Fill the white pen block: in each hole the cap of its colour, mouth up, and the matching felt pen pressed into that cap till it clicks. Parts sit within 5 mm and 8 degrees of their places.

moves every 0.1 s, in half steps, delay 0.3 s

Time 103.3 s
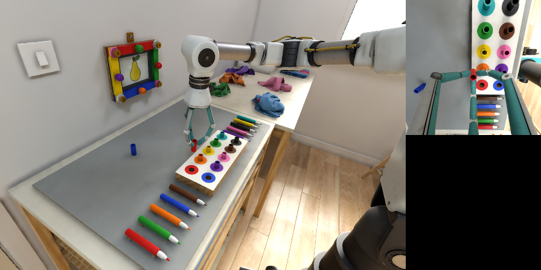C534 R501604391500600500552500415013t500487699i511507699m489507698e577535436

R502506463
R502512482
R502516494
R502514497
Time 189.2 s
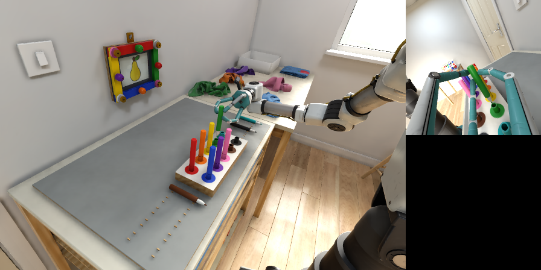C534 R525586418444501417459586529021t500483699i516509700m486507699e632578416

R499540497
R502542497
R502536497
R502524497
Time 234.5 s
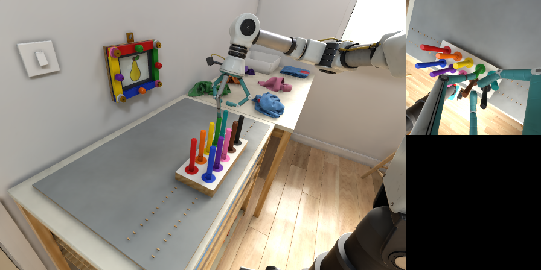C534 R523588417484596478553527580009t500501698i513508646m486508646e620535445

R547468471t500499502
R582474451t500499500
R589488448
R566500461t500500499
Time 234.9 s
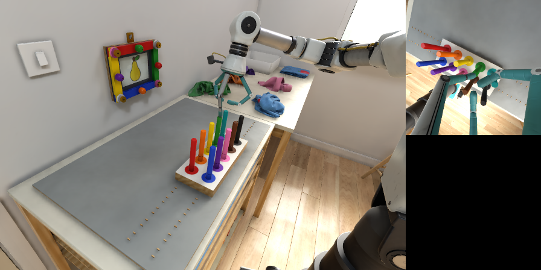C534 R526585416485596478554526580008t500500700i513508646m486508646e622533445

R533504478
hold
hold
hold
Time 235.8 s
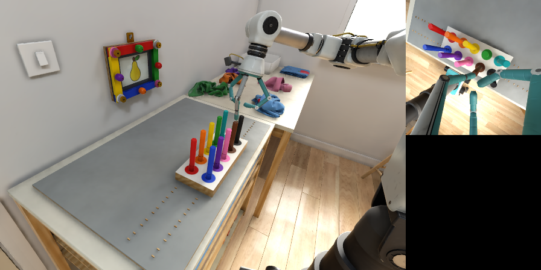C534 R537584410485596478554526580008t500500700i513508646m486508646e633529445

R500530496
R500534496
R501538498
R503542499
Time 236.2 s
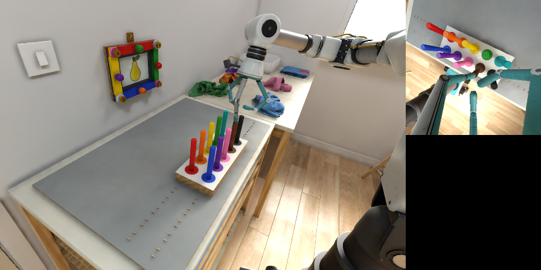C534 R537587410485596478554527580008t500500699i513508646m486508646e633530445

R503536502
R503514502t500500502
R503488499t500501502
R496476488
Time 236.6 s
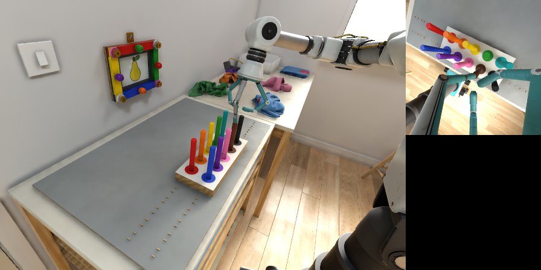C534 R536588409484596478553528580009t500501697i513508646m486508646e633530445

R485468469t500498503
R469472437
R457484415t500498500
R461502425
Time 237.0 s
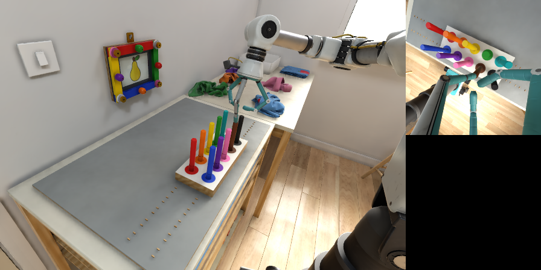C534 R536586409485596478554527580009t500502699i513508646m486508646e633530445

R473516449t500500499
R490526475
R498532489
R500534496
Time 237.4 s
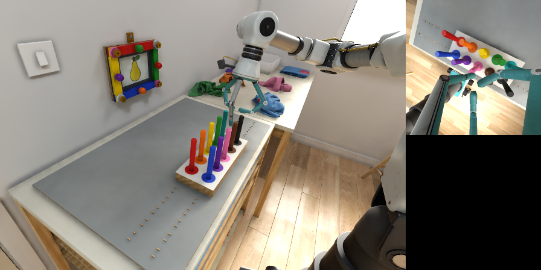C534 R530585398485597478554526580008t500500700i513508646m486508646e622535445

R501538498
R502542501
R503538502
R503514502t500500502
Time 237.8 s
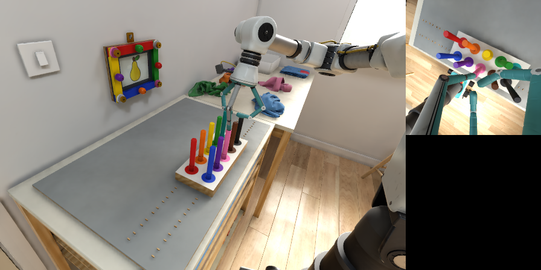C534 R529587396484596478554527580009t500501698i513508646m486508646e621537444

R501488503t500501502
R490474508
R471468515t500498503
R440472530t500497502
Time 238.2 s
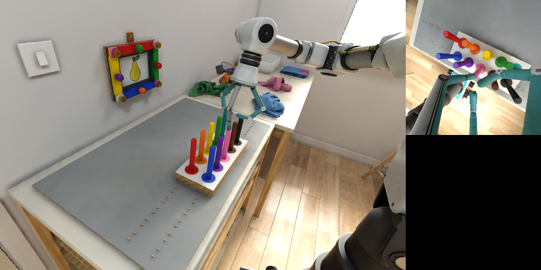C534 R530587397485596478554527580009t500502698i513508646m486508646e621537444

R417484544t500498501
R425504539t500500499
R450518525t500500499
R479526510
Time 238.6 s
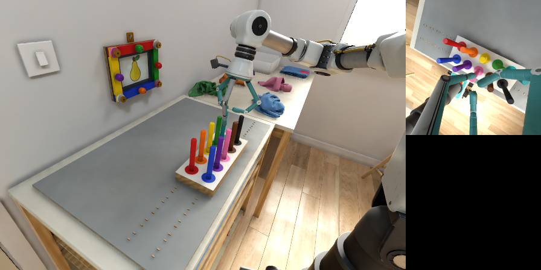C534 R522584401485596478554526580008t500500701i513508646m486508646e613537444

R496530502
R499534497
R501538498
R503542499
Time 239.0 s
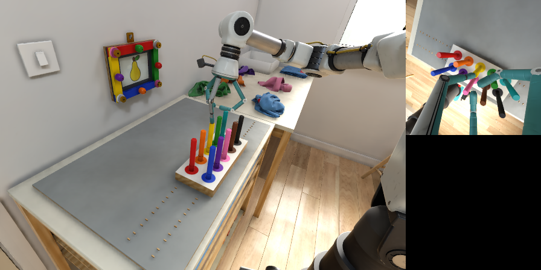C534 R516587405485596478554527580008t500500699i513508646m486508646e609539443

R502536501
R503514502t500501502
R501490498
R494476487t500501502
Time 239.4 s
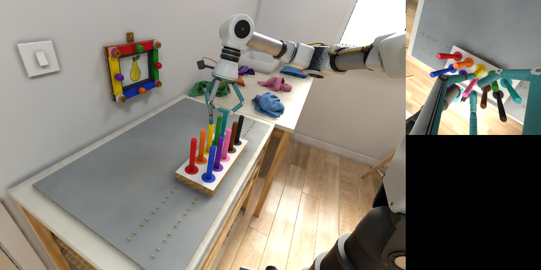C534 R515588404484596478553528580008t500501698i513508646m486508646e610539443

R486468467t500499502
R468470436
R454482413t500499500
R459496423
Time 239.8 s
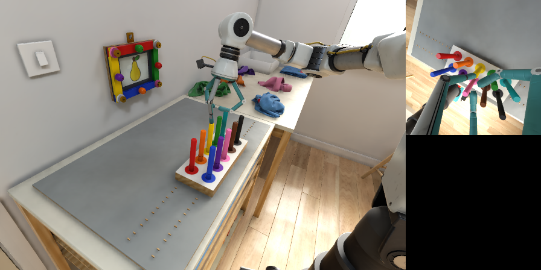C534 R515586403485596478554527580009t500501700i513508646m486508646e607539443

R474504452
hold
hold
hold
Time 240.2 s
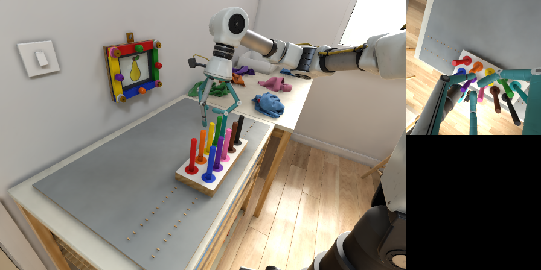C534 R508584392486597478554526580008t500500700i513508646m486508646e597541440

hold
hold
R514492490
R526488481
R545490472
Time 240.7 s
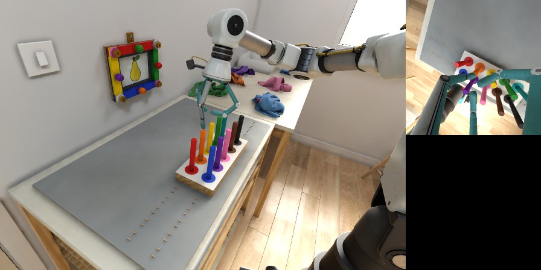C534 R508585392485596478554526580008t500500700i513508646m486508646e597541440

R556494465
R563500462
R561502461
R547510471
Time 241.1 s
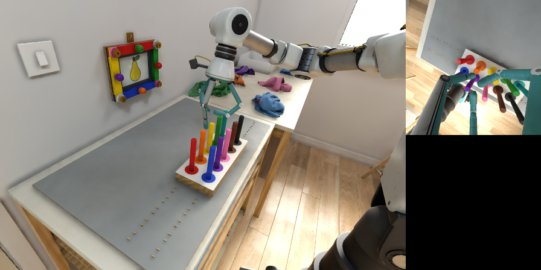C534 R512583389485596478554526580008t500500700i513508646m486508646e600541441

R530518479
R515528488
R506532494
R502534497
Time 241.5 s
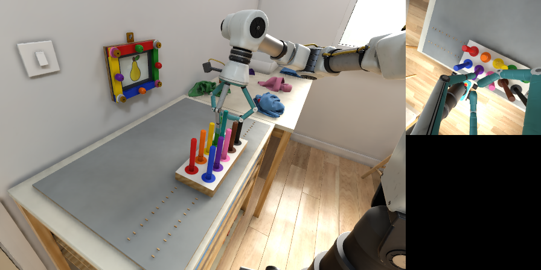C534 R521584384485596478554526580008t500500700i513508646m486508646e605541442

R502538497
R501540498t500499501
hold
R502514501t500499502
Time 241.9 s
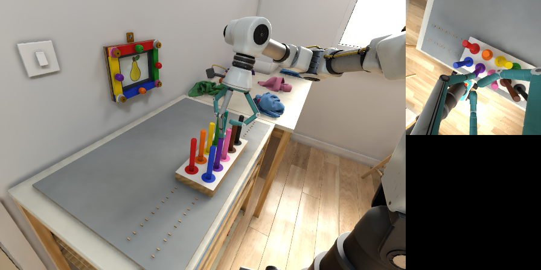C534 R522587383484596478554527580009t500501699i513508646m486508646e607542442

R499488502
R488474507
R471468515t500497503
R442472531t500498501
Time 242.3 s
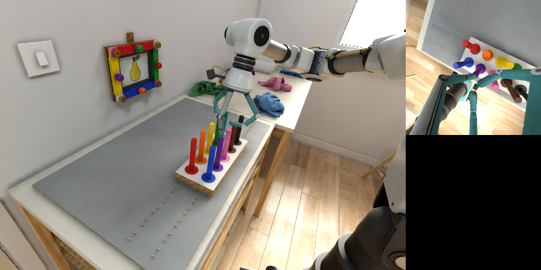C534 R522588383484596478554527580009t500502698i513508646m486508646e607542442

R416484545t500499500
R423504541t500501499
R449516527
R480526509
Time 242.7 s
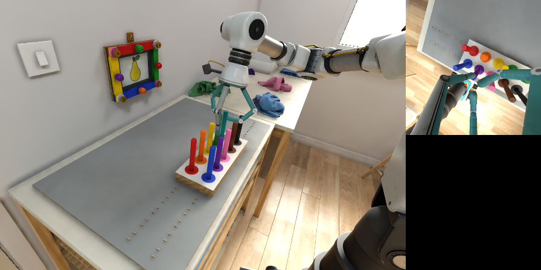C534 R517584387485596478554526580009t500499701i513508646m486508646e601541441

R494530501
R499534497
R501538498
R503540499t500499501
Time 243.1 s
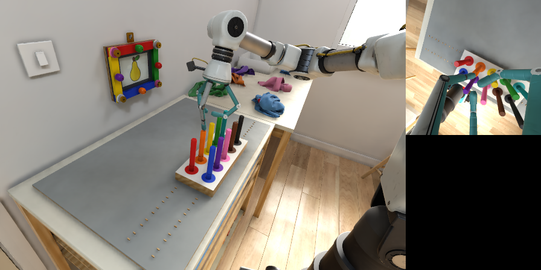C534 R509587391486596478554526580008t500500700i513508646m486508646e597542440

R502538501
R502514501t500499502
R500490500t500500502
R494476487
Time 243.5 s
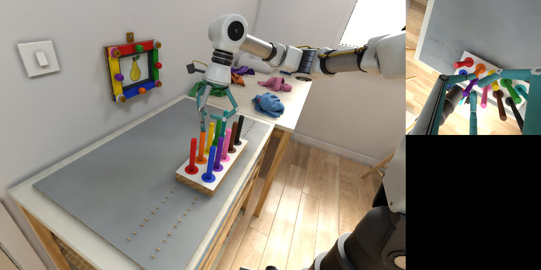C534 R508587391484596477553528580009t500502697i513508646m486508646e598542440

R485468469t500499503
R469470434t500498502
R457480412t500499500
R459496423
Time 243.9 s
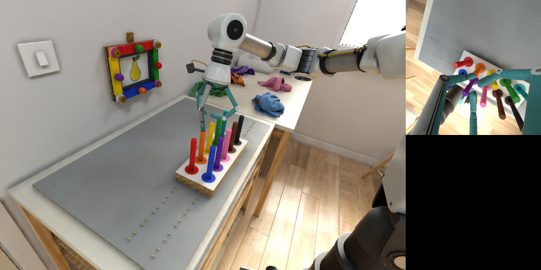C534 R508586391485596478554527580009t500501699i513508646m486508646e595542440

R475504450
R491504480
hold
hold
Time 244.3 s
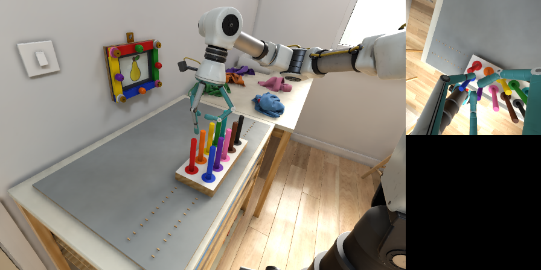C534 R502584380486597478554526580008t500500700i513508646m486508646e585543436

hold
hold
hold
hold
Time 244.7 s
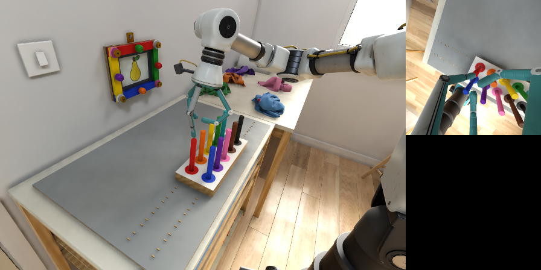C534 R501584379485596478554526580008t500500700i513508646m486508646e584543436

hold
hold
R514494490
R530490479
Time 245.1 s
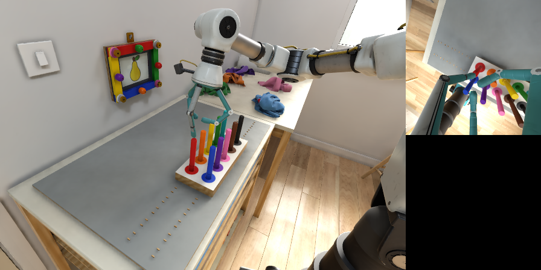C534 R501584379485596478554526580008t500500700i513508646m486508646e585543436

R564490460
R587496447
R578508453
R551520469
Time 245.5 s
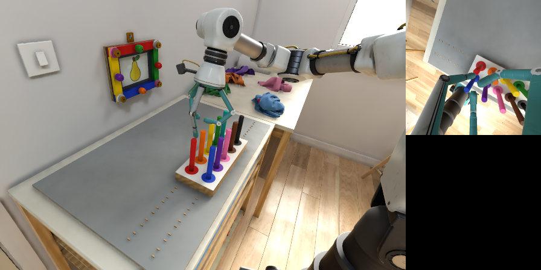C534 R505584376485596478554526580008t500500700i513508646m486508646e586543436

R524528485
R507534493
R503536495
R502538497
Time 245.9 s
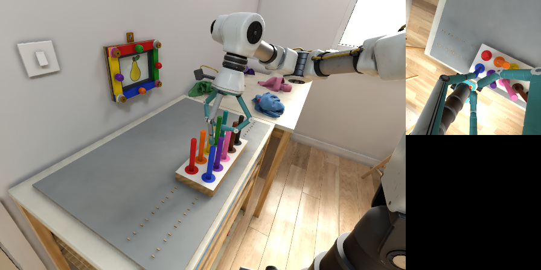C534 R515586371485596478554526580008t500500700i513508646m486508646e592545437

R501540498
R502538501
R502514501t500500502
R501490503t500500502
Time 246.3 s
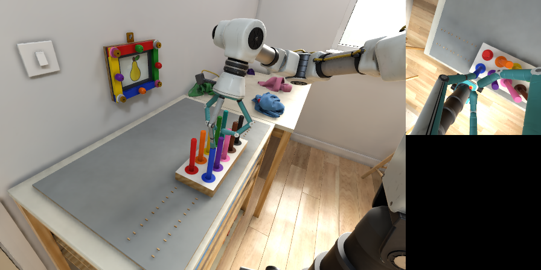C534 R515587370484596478553528580009t500501697i513508646m486508646e593546437

R488476507
R472468513t500499503
R440470530t500499502
R415484543t500499500
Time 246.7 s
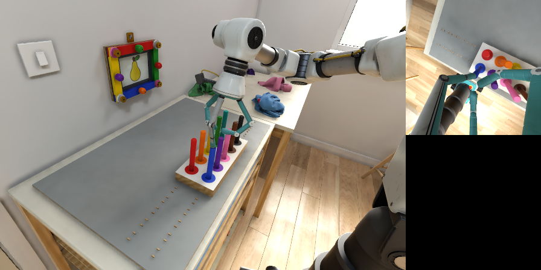C534 R515587371485596478554527580009t500501699i513508646m486508646e592545437

R423504541
R450518525
R479526510
R494532501
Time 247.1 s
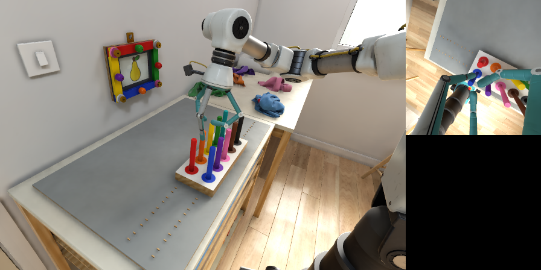C534 R504584377486596478554526580008t500500700i513508646m486508646e586543436

R499534497
R501538498
R501542498
R502536501
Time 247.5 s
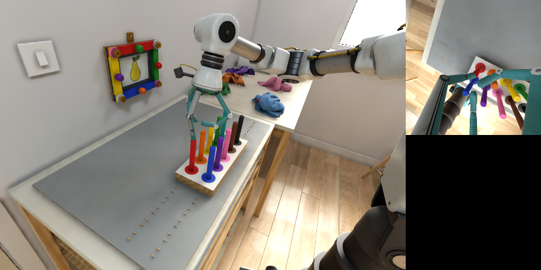C534 R501587378485596478554527580008t500500699i513508646m486508646e585544436

R502514501t500500502
R502486501t500501502
R502462501
R504438498t500499502
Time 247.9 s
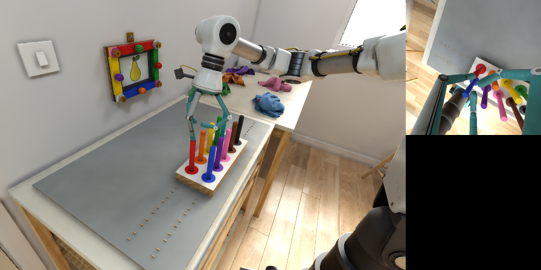C534 R501588378484596477553528580008t500501698i513508646m486508646e586544436

R513410492
R522398488t500499500
R526404486e493450515
R528420487e500444519
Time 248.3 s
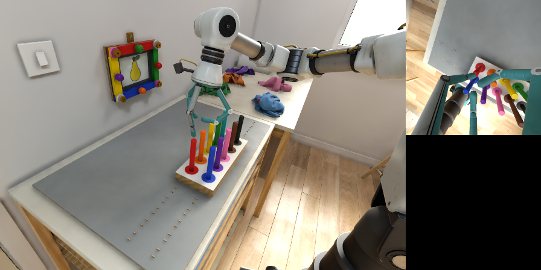C534 R501580378485596478554526580008t500500700i513508646m486508646e584541436

R522444488e504454517
R515464491
hold
hold
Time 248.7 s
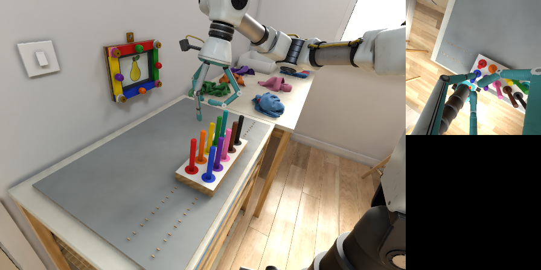C534 R505567377485596478554526580008t500500700i513508646m486508646e582533439

hold
hold
Rt500499500m500500501
Rt500486504i506503514m495503515
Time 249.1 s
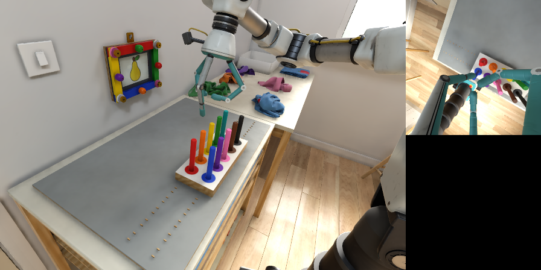C534 R506565376485596478554526580008t500500700i513508646m486508646e582531439

Rt500455508i525514540m476514541
Rt500425504i552530550m449530550
Rt500423495i560535535m440535534
Rt500450491
Ri518511501m481511501
hold
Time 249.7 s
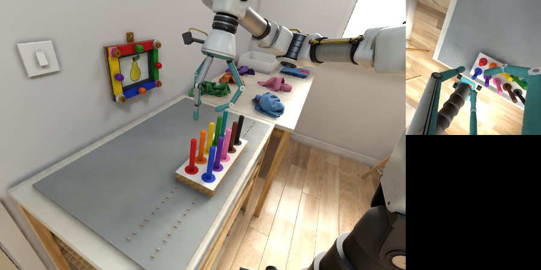C534 R506565376485596478554526580110t500438708i554531695m447531695e582531439

Rt500499500
hold
hold
hold
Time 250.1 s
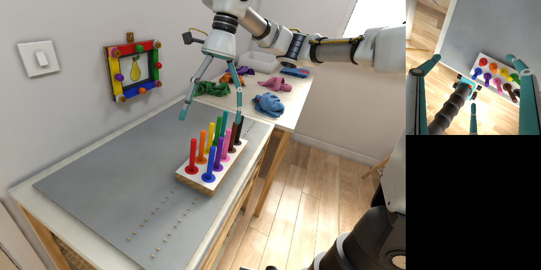C534 R506565376485596478554526580175t500404699i583548700m416549700e582531439

hold
hold
hold
hold
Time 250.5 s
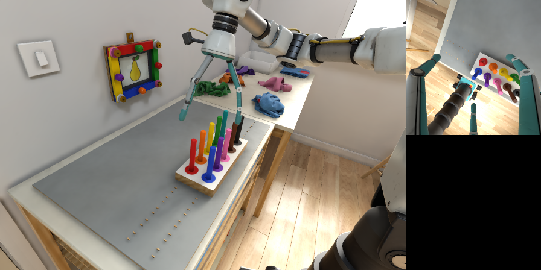C534 R506565376485596478554526580175t500404700i583548700m416549700e582531439

hold
hold
hold
hold
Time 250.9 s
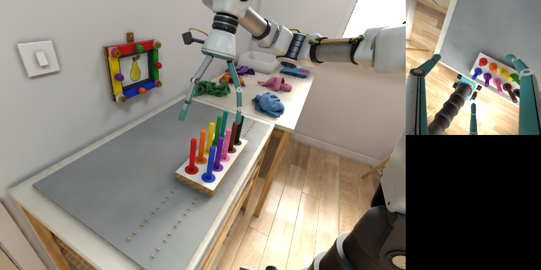C534 R506565376485596478554526580175t500404700i583548700m416549700e582531439

done
